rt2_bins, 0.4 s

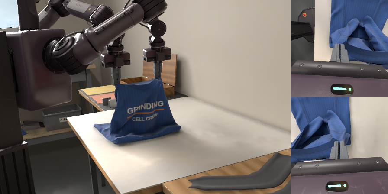R 520 -178 1064, 6 13 -99, 90 -43 0, 3. L 344 -109 1064, 4 14 -99, 95 -31 0, 3. Base. Camera -525 -1172 1307, 68 70 -22, 70 -71 -8

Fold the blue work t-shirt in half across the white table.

0 127 124 128 128 128 128 255 127 124 128 128 128 128 255 98 58 128
